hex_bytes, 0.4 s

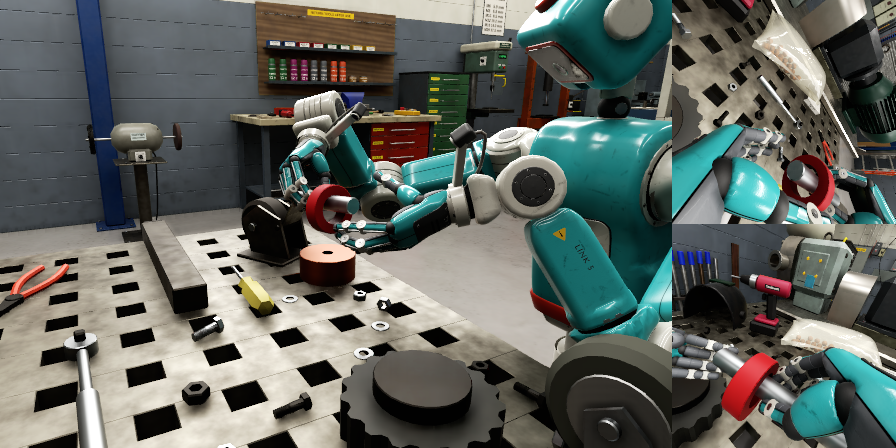R -18 120 527, 39 74 -55, -73 -12 -67, 11, tips 10 20 82, 13 42 83, 2 40 82, -9 35 80, -18 36 72. L 27 111 472, -77 -13 62, 54 -65 54, 63, tips 10 8 81, 14 -68 83, 2 -70 83, -8 -70 81, -19 -68 68. Camera 315, 0 27 96, 100 -1 0

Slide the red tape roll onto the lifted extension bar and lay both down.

5FF8299808D878D825FFF80080080080080080080080080080080080080080080097791A5CE83A74B840000800800800800800800800800800800800800800800800
